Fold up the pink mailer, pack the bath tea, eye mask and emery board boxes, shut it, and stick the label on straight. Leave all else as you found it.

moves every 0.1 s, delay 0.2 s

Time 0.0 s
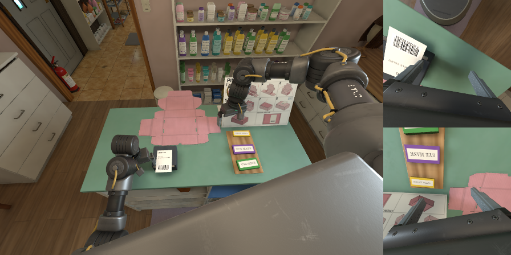C555 R549656371500600500405500468110e596561345 L441672316500600500405500468110e438641242

hold
B500500502
B500500508
B500500517
B500500526
R498500500 L498500500 B500500533
B500500541
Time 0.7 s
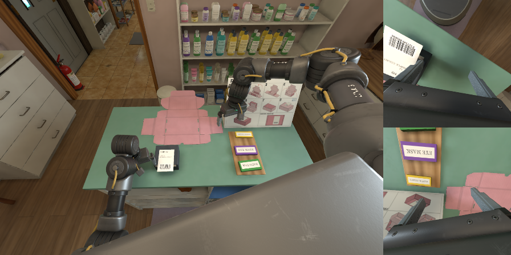C555 R548656371500600500405500468110e596561345 L441672316500600500405500468110e437641242

R498499500 L499500499 B500500548
B500500555
B500500562
R499500500 B500500566
L499500500 B500500570
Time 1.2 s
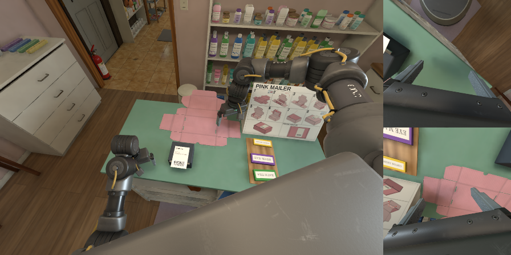C555 R548656372500600500405500468110e596561345 L441672316500600500405500468110e437641242

B500500575
L499500499 B500500579
B500500581
B500500583
B500500583
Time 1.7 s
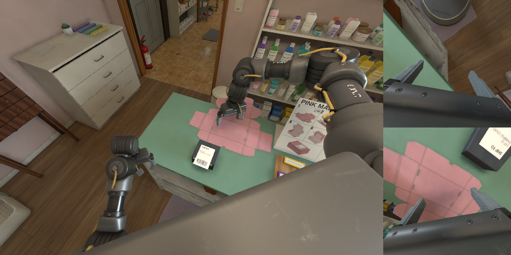C555 R548656372500600500405500468110e596561345 L440672316500600500405500468110e437641241

B500500584
B500500582
B500500581
B500500578
B500500574
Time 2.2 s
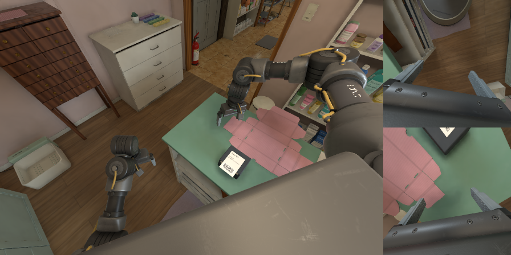C555 R548656372500600500405500468110e596561345 L441672316500600500405500468110e438641241

B500500569
B500500565
B500500559
B500500553
L501500500 B500500546
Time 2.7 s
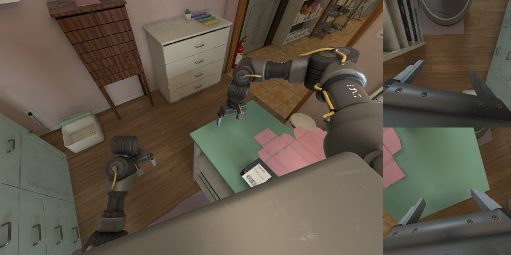C555 R548656372500600500405500468110e596561345 L441672316500600500405500468110e438641241

B500500538
R501500499 B500500531
L501499501 B500500523
B500500514
R502500500 B500500506
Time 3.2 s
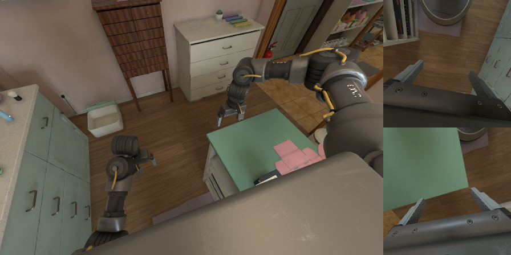C555 R548656371500600500405500468110e596561345 L441672316500600500405500468110e438641242

L501500500
B502500500
B503500499
B505500499
B506500500
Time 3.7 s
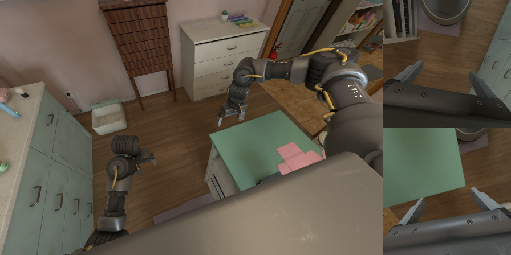C555 R548656372500600500405500468110e596561345 L441672316500600500405500468110e437641242

B507500500
B507500500
B508500500
B509500500
B510500500
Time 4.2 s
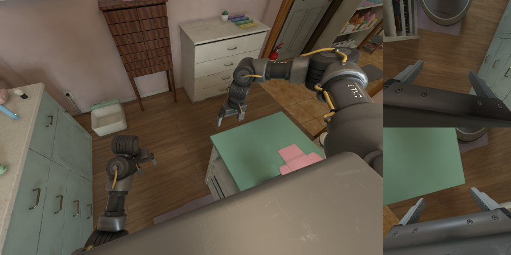C555 R549656372500600500405500468110e596561345 L441672316500600500405500468110e438641242

B511500500
B511500501
B511500501
B510500500
R500499499 B510500500
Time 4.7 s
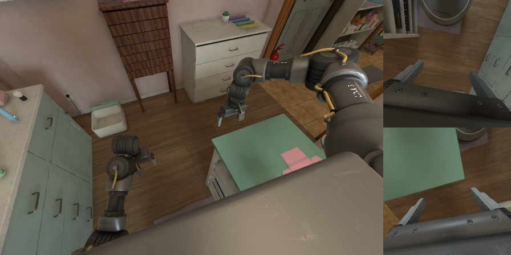C555 R549656371500600500405500468110e596561344 L441672316500600500405500468110e438641241

B509500500
B509500500
B508500500
B507500500
B506500500
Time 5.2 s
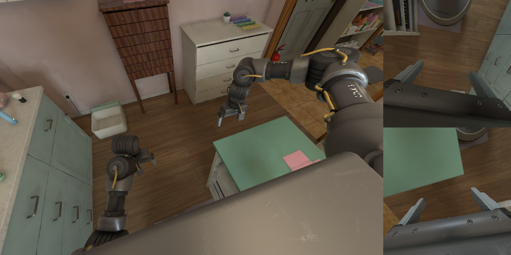C555 R549656371500600500405500468110e596561345 L441672316500600500405500468110e438641242

B505500500
B504500500
hold
hold
hold
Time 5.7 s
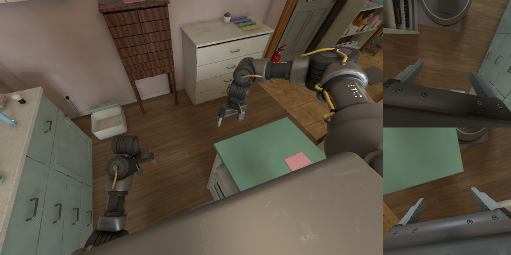C555 R549656371500600500405500468110e596561344 L441672316500600500405500468110e438641242

hold
hold
hold
hold
hold
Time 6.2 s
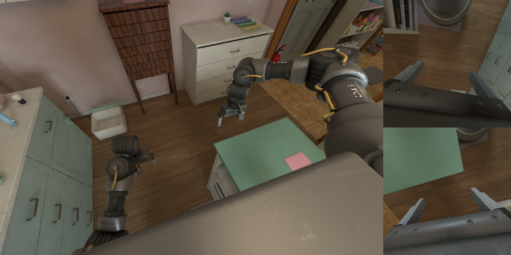C555 R549656371500600500405500468110e596561345 L441672316500600500405500468110e438641242

hold
hold
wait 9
B500500505
B500500519
R499500500 B500500534
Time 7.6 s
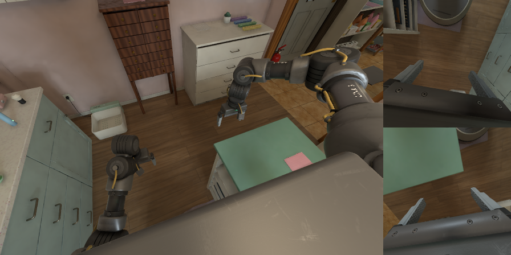C555 R549656371500600500405500468110e596561345 L441672316500600500405500468110e438641242

B500500540
R498499499 L498500499 B501500537
B502500519
R502500500 L501500501 B508500502
B519500496
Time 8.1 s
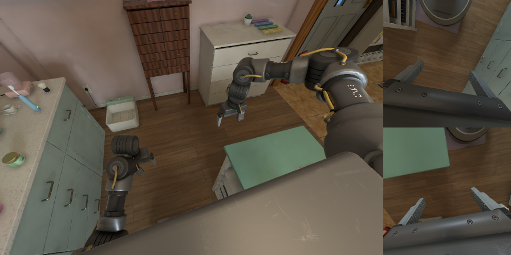C555 R549655372500600500405500468110e597561345 L441672316500600500405500468110e439641242

R503502502 B533500497
B545500498
B554500499
B560500499
B562500499
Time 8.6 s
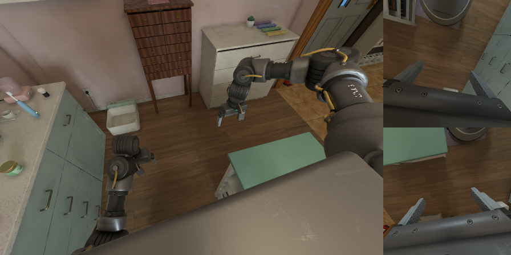C555 R549656371500600500405500468110e598561341 L441672316500600500405500468110e439641239

B559500499
B554500499
B546500499
B534500499
B520500500
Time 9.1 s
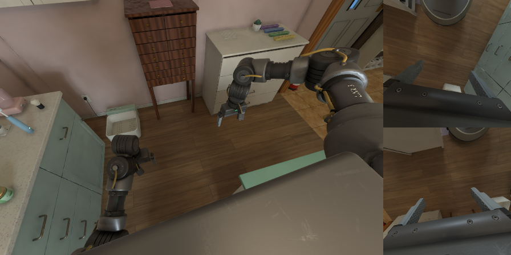C555 R548656371500600499405500468110e596561344 L441672316500600500405500468110e438641241

B507500499
B500500494
B499500487
B500500479
R500501502 B500500471
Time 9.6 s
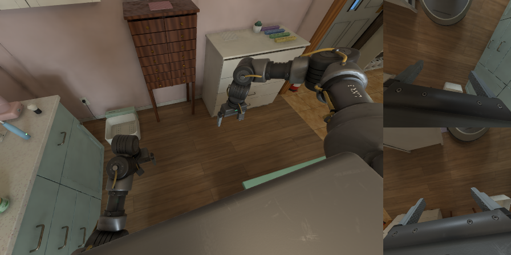C554 R548655372500600500405500468110e596561346 L441671317500600500405500468110e438641243

B500500463
L501500500 B500500456
R502499498 B500500450
R502499498 B500500444
B500500438
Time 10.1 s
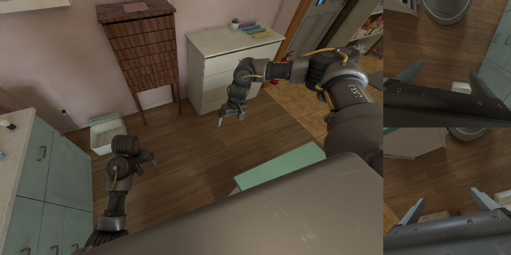C555 R549656371500600500405500468110e594561347 L441672316500600500405500468110e437641241

L500500501 B500500433
B500500428
R501500499 B500500424
B500500421
B500500420
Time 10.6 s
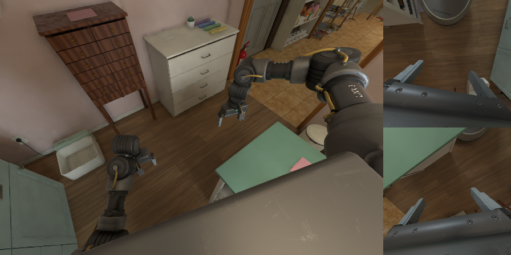C555 R549656371500600500405500468110e597561344 L441672316500600500405500468110e438641242

L500500500 B500500417
B500500415
B500500416
B500500417
B500500418
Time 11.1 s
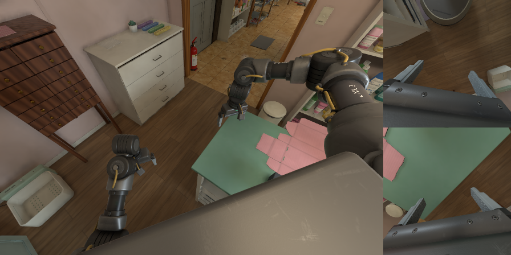C555 R549656371500600500405500468110e593561347 L441672316500600500405500468110e437641240

B500500419
B500500422
B500500425
B500500431
B500500435
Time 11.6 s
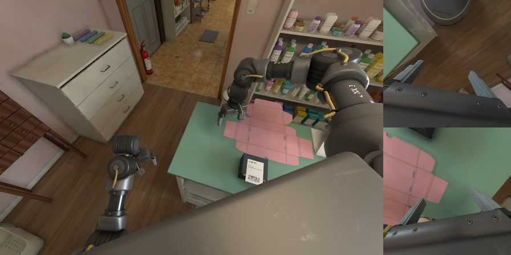C555 R549656371500600500405500468110e594561347 L441672316500600500405500468110e437641241

B500500439
B500500446
R499499500 B500500451
L499500499 B500500459
B500500466
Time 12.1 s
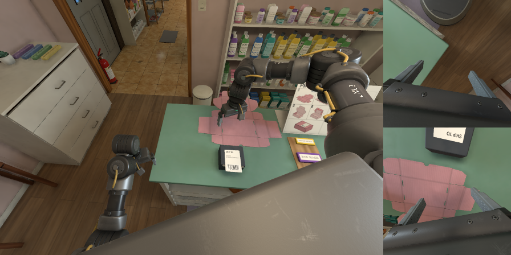C555 R549656371500600500405500468110e597561344 L441672316500600500405500468110e438641242

R498500500 B500500473
B500500481
B500500489
R499500500 L499500500
hold
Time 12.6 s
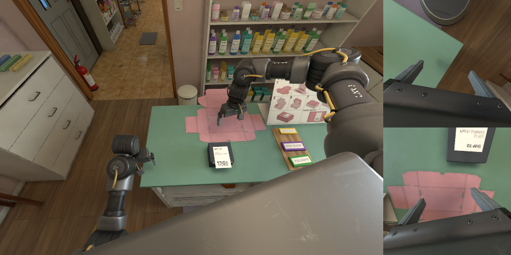C555 R549656371500600500405500468110e596561345 L441672316500600500405500468110e438641242

hold
hold
hold
hold
L501499503501501500500
L504494515505506502500
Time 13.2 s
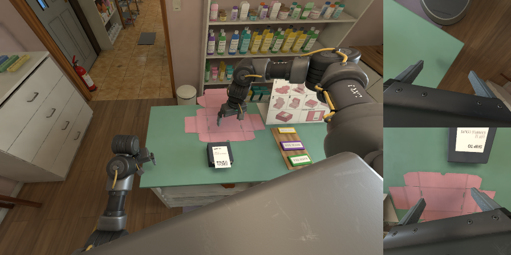C555 R549656371500600500405500468110e596561345 L441672316500600500405500468110e438641242

L510486534511513505500
L518477554518521508500
L528466569523528511500
L541456578528535513500
L555447579531542515500
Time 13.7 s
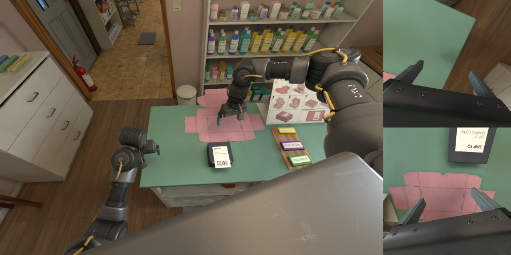C555 R549656371500600500405500468110e596561345 L451660341492595530400491501110e435637253

L566445570530546516500
L573447557528548518500
L575455541525548518500e486465544
L569468524521546518500e486464539
L558481511516542518500e487465533
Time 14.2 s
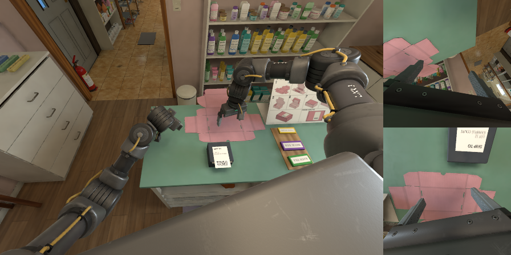C555 R549656371500600500405500468110e596561345 L482637370507571570431452555110e428621278

L544491503512535516500e490469527
L531498498508527513500e492475520
L519501497504519509500e494482514
L509501497501511505500
hold
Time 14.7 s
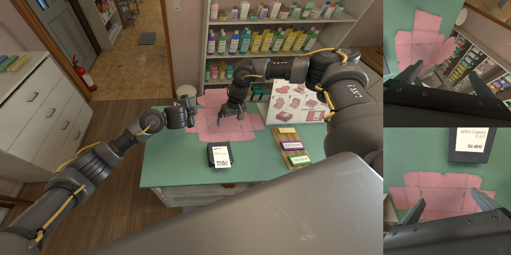C555 R549656371500600500405500468110e596561345 L503632373530562573484428568110e423606291

hold
L500500500
hold
L501500500501501500500
L502501499501503502500
L505503498501509506500e497489507
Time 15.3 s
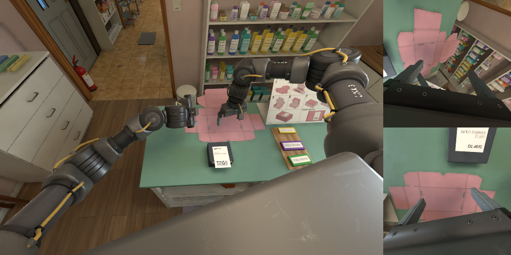C555 R549656371500600500405500468110e596561345 L504632373533562571488428568110e423605292

L508506496502516510500e495479513
L507512493502522515500e493471517
L499520490501527520500e492464519
L485525489498530524500e491456521
L466528489494530528500e491449521
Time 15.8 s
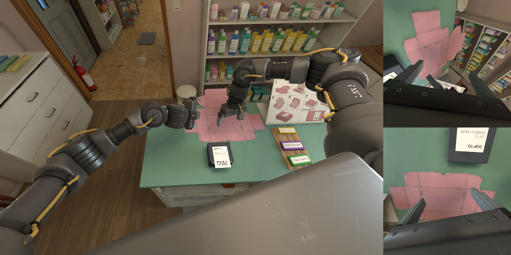C555 R549656371500600500405500468110e596561345 L506639369540570560532428562110e420594298

L445526490491527530500e491445519
L426519493488522530500e492442516
L413508495486517529500e493442512
L408495496485511527500e495445508
L413485496486505523500e497453505
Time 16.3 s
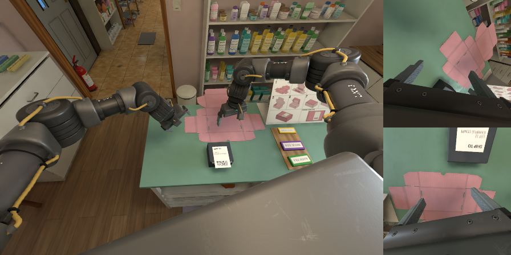C555 R549656371500600500405500468110e596561344 L471648365516594531583470548110e415566307

L427480495488501518500e499460503
L444481496491500513500e500469501
L466486497494499508500
L484493498497499504500
hold
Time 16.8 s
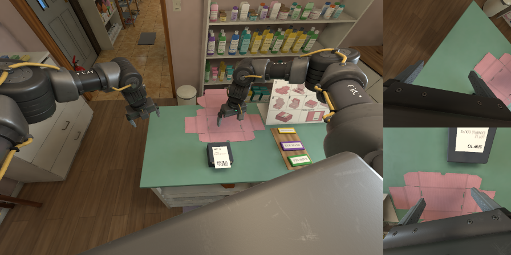C555 R549657371500600500405500468110e596562345 L442642364493598516587498549110e414549308

L500500500500500501500
L501500500
hold
hold
R499501500499498502500
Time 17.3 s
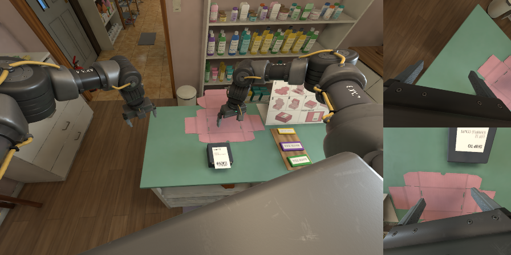C555 R549657371500600500405500468110e596562345 L441642364491598515587500549110e414549308

R499503501497494504500
R500504502496491505500
R500504504496488508500
R499504506497485511500e506499498 L500500500
R499504509498482513500e506500497
R499502512500480515500e507500496
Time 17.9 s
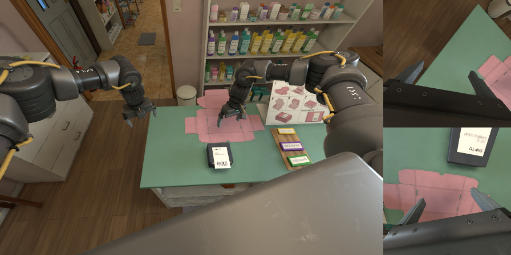C555 R548660373488599492414486452110e598563343 L441642364491598515587500549110e414549308

R501501515502478517500e507501497
R504499518506476519500
R506496520509476519500
R508493521512476519500
R510492522515476518500
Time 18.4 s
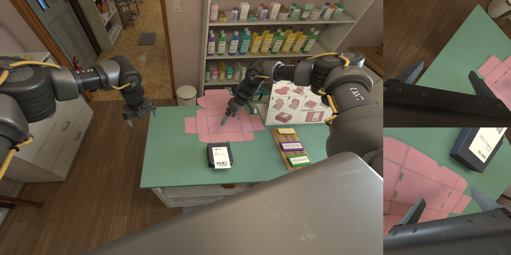C555 R549659381463592489448469421110e602564342 L441642364491598515587500549110e414549308

R512490521517477516500
R512489519517479514500
R513490516516482512500
R512491513515485510500
R510492510512488507500
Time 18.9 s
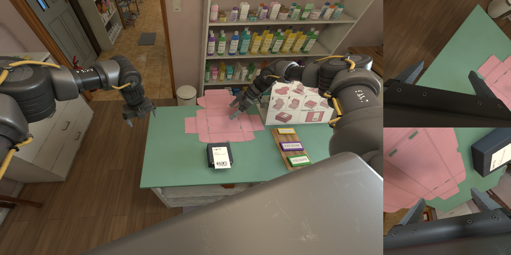C555 R555655391443582493488484402110e605564340 L441642364491598515587500549110e414549308

R507494507509492505500
R503496504505496503500
R502499501502498501500
hold
hold
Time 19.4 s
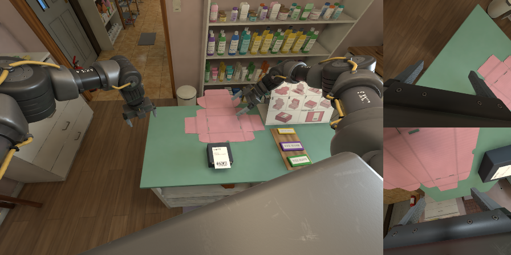C555 R559652395436576496505500400110e607564339 L441642364491598515587500549110e414549308

hold
R500502499 L500502500
R500507499e501508499 L500507500e500507500
R499514500e501516499 L500515500e500515500
R500522500e501523499 L500522500e499522500
R500526501e500525500 L500526500e500526500
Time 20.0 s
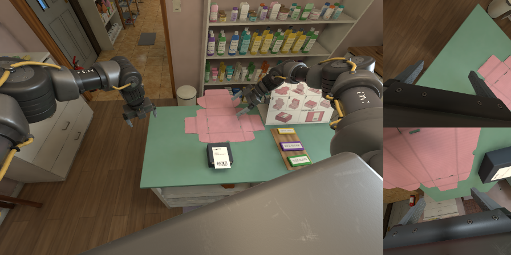C555 R559652395436577496506500400110e607564339 L441642364492598515587500549110e414549309

R500530500e498528500 L499530500e500529500
R499528500e498527500 L499528500e500527500
R500525500e500525500 L500525499e500524500
R500522500e501523500 L500522499e500522500
R500522499e501523499 L500523499e500523500
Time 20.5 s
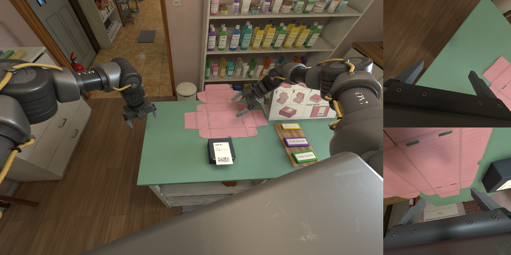C555 R559654395436577496506500400110e606565339 L441643364492598515587500549110e414550308

R500522500e501523499 L500523500e500523500
R500521500e501522500 L500521500e500522500
R499517500e502519499 L500517500e499520500
R500510500e502512499 L499510500
R500503500
